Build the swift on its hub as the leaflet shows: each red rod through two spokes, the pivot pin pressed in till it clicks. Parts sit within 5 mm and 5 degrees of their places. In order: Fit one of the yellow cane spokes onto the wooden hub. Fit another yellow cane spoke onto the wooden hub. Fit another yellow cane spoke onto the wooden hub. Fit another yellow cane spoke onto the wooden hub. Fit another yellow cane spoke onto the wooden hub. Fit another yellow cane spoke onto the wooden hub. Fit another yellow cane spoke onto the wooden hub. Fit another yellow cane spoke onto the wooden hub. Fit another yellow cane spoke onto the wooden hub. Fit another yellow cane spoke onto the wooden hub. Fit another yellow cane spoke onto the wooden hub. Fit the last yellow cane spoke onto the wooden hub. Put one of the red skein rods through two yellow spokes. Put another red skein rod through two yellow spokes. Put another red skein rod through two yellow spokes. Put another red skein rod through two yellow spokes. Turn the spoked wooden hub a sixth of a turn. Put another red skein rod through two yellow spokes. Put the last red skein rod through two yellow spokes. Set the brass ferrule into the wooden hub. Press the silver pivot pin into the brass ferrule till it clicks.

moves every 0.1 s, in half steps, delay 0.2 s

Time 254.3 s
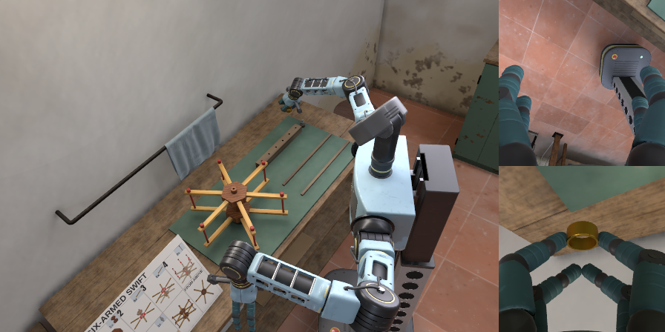C547 R517822652478585548409500459026t519480631i519522631m481507627r481492627e583750578 L473750363500600500518500598112t519566631i519434631m481434631r481566631e543710337

R481474448500492500500
R468462419500488500500
R459452399500482500500t499509497i500484495m500501500r500501500
R452446388500480500500t499510497i500482494m500499499r500502499
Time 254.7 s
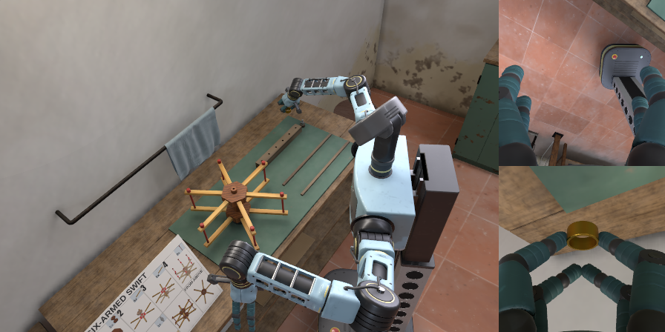C547 R515820649477585548410500457026t519480630i519522631m481507626r481493627e585750578 L473750363500600500518500598112t519566631i519434631m481434631r481566631e543710337

R452444383500480500500
R450444381499480502500
R449444380499480502500
R449444380499480502500
